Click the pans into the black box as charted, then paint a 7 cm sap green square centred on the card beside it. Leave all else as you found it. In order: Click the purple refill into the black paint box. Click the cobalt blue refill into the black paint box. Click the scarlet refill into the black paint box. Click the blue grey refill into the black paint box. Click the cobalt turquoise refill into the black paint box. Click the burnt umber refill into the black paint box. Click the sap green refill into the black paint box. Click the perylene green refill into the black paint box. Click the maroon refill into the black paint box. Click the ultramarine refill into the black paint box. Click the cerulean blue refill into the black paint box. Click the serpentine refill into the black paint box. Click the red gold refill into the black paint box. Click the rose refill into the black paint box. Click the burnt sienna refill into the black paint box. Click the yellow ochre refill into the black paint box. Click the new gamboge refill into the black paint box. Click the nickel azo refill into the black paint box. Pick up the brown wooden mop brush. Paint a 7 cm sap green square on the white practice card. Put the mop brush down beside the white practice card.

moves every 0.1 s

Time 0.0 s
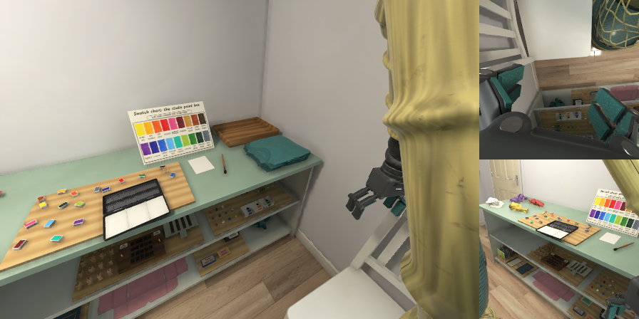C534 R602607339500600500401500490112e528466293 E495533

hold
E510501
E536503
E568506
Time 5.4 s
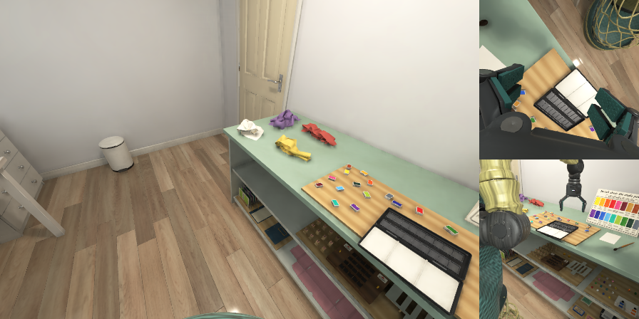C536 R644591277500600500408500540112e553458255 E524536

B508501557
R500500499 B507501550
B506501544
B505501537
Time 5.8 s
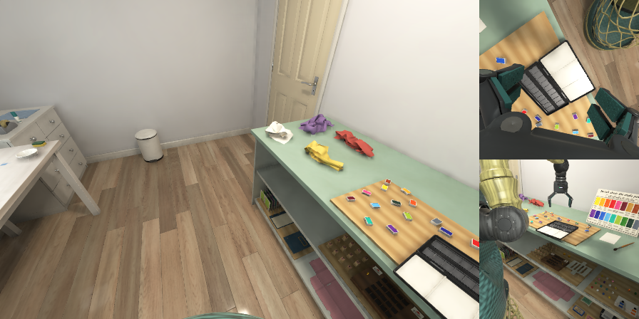C536 R644591277500600500408500540112e553458255 E524536

R500499499 B505501530
B503500522
R500500499 B502500513
R500500497
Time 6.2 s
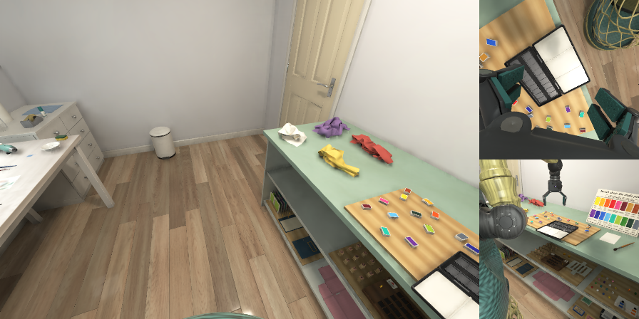C536 R644591277500600500408500540112e553458256 E524536

hold
R500500500
hold
hold
E493500
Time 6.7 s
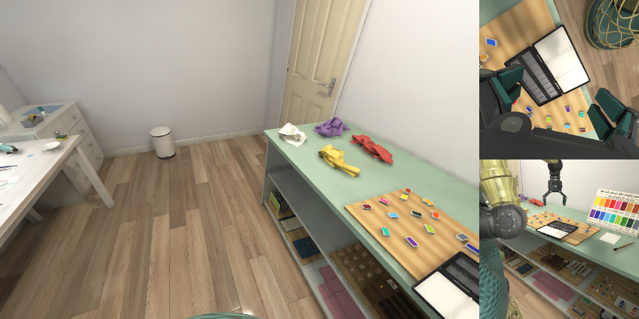C536 R644591277500600500408500540112e553457256 E524536

E472500
E441500
E407500
E379500
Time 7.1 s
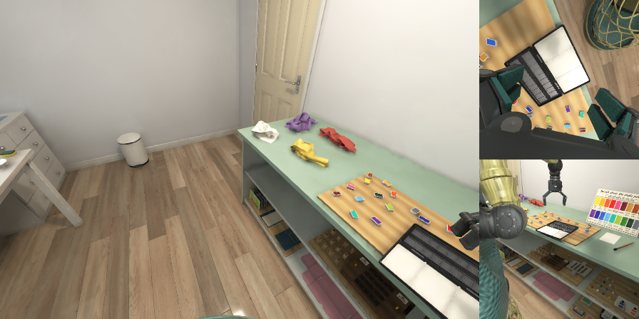C536 R631591305500600500402500520112e546457266 E512536

E362500
E356500
E364500
E384500
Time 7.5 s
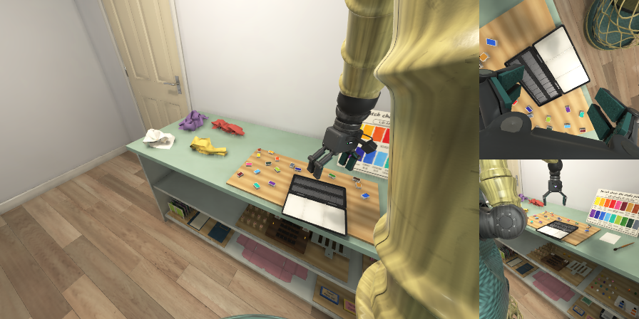C536 R564591364500600500408500461112e517457283 E477536

E414500
E450500
hold
hold
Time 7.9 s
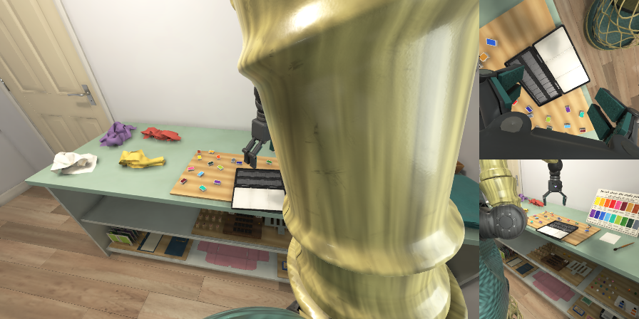C536 R523591375500600500423500436112e500457285 E461536

hold
hold
hold
hold
R496502509498501499500
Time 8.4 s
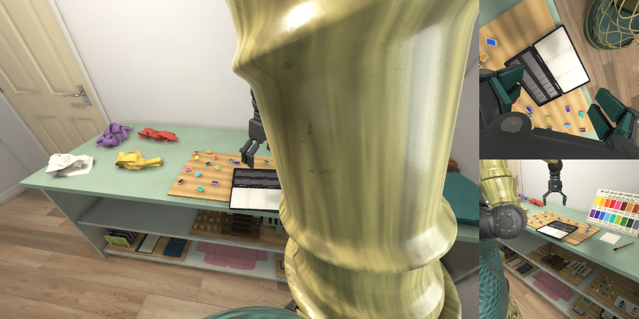C536 R521591376500600499424500435112e499457285 E460536

R491505521496503497500
R484510536494505495500
R479512546492507493500e462529551
R477512550491508493500e462536555
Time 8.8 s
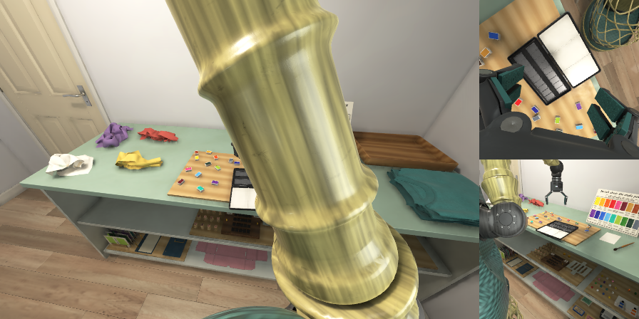C536 R515594390507599490419500441112e488466301 E460536

R476513551490508494500e469538556
R477513550490507494500
R479513548491507494500
R483510538493506496500
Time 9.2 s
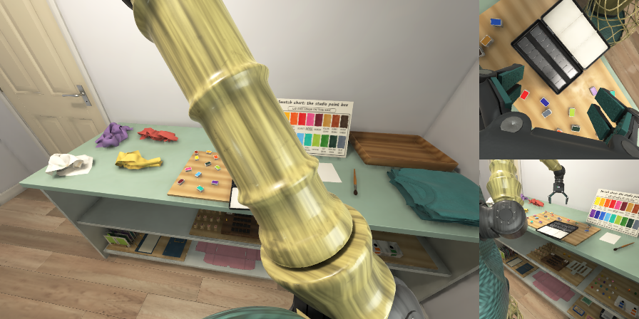C536 R505600412515595474413500451112e477483325 E460536

R489507525496504498500
R495502511
R499499502500500500500
hold
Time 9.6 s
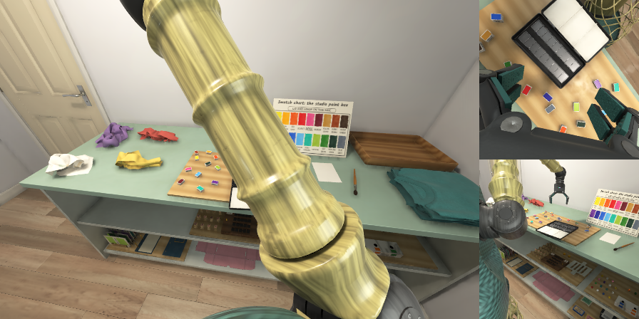C536 R502601419516594469411500454112e476488333 E460536

R500500499
R499501498500501500485
R493502493500505500500e493502496
R486506486500510500460e488503492
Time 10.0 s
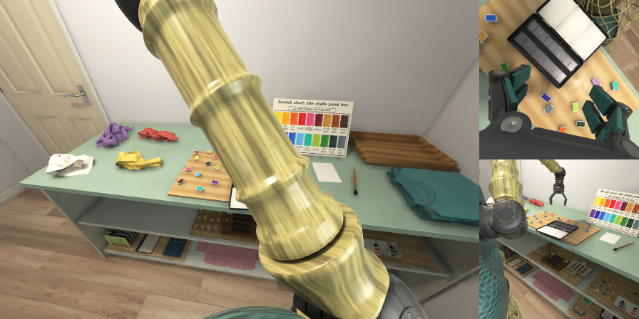C536 R500602417514594469409500459093e475489332 E460536

R477515477500517500464e483505489
R470524470500524501462e479507486
R467528467500527501500e481506485
R467530467500527500500e493498489
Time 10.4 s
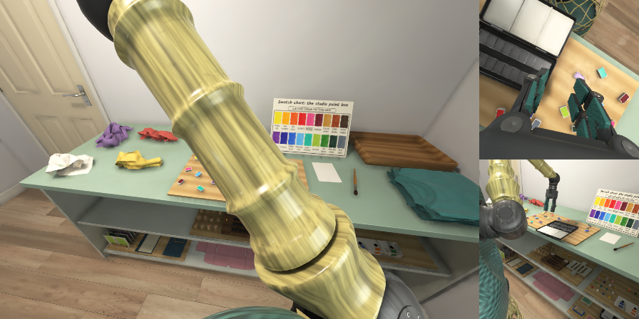C536 R487613404503594466400500493046e467491326 E460536

R468531467500526500500e498495491
R470530469500524501500e504493495
R476525477500519501500e504496498
R485518486500512501500e500500499
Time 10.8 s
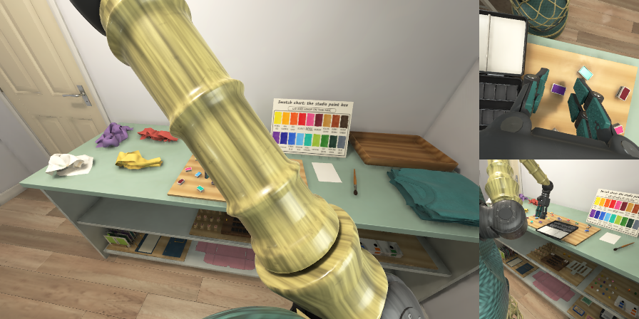C536 R476625393492594467403500525046e467490324 E460536

R493509493500506501500e499501500
hold
hold
R500500500
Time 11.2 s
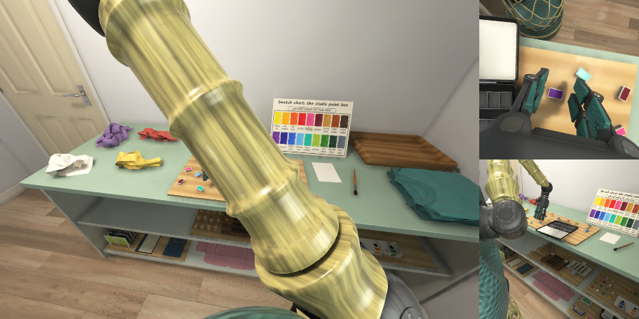C536 R475627391490594467404500528046e466490324 E460536

R500502500
R500507501500499500500
R500513501
R500513500
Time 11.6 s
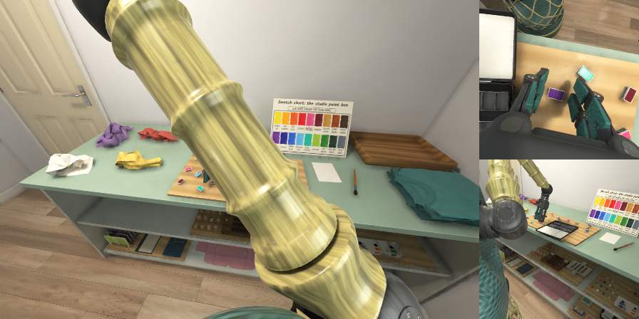C536 R475631392490594467404500527046e466491326 E460536

R500509500
R500504500
hold
hold
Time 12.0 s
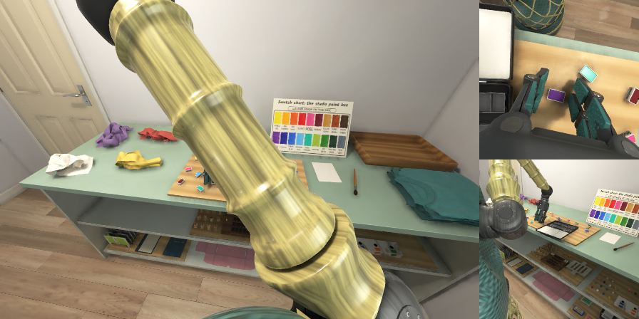C536 R475633392490594467404500527046e466493327 E460536

R500499500500500500472
hold
hold
hold
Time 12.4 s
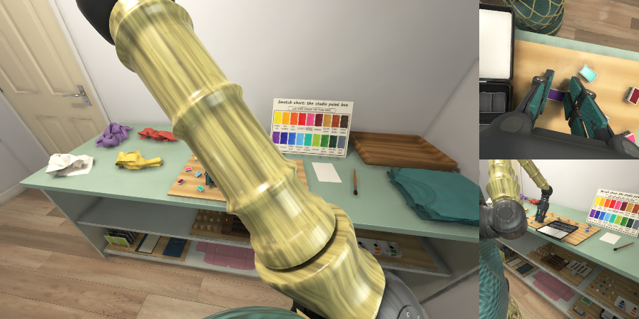C536 R475632392490594467404500527029e466492327 E460536

hold
hold
R500488499
R501477500
R508479501500504500500e503491491
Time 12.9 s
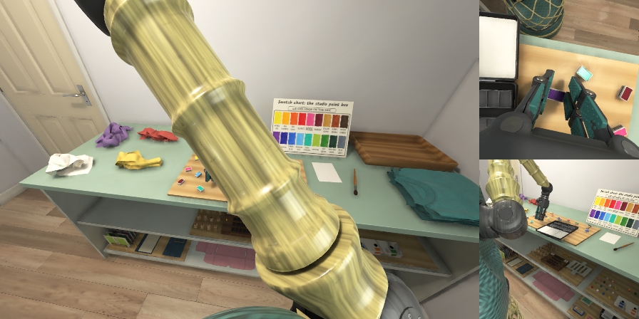C536 R475626392490594467404500528029e467490325 E460536

R517489503500510500500
R529495507500517500500
R540495509500523500500
R544496510500525500500e520494515
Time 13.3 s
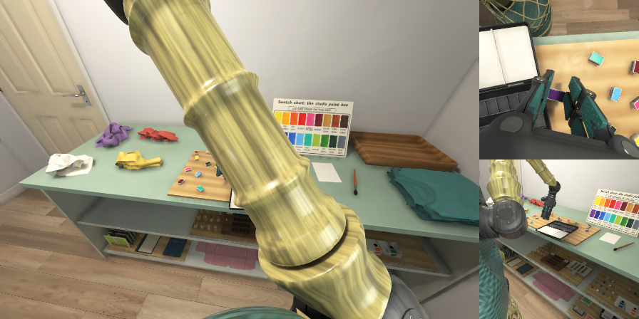C536 R489623395481594471416499554029e473487327 E460536

R544497510500525500500e519497515
R544499510500525499500e519497515
R545499510500526499500e520498515
R545499510500526500500e520499515
